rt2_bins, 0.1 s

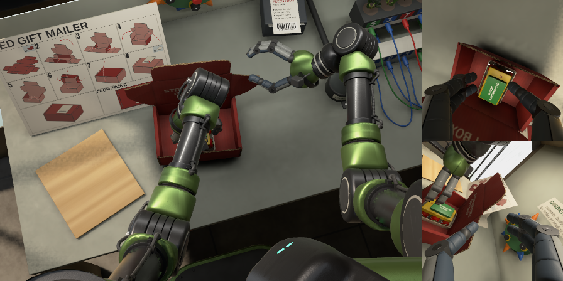R 574 -162 1049, 45 86 -24, 61 -11 78, 49, tips 0 -34 145, 12 33 146, -12 32 147. L 488 -2 920, -3 -19 -98, -13 97 -19, 53, tips 0 35 146, 12 -35 147, -12 -35 147. Base. Camera 88 78 2168, 29 -8 -95, -27 -96 0

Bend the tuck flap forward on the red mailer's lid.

0 128 128 128 128 128 128 155 128 128 128 128 128 128 128 128 128 125 127 129 121 133 139 158 128 128 128 128 128 128 128 129 128 128 128 128
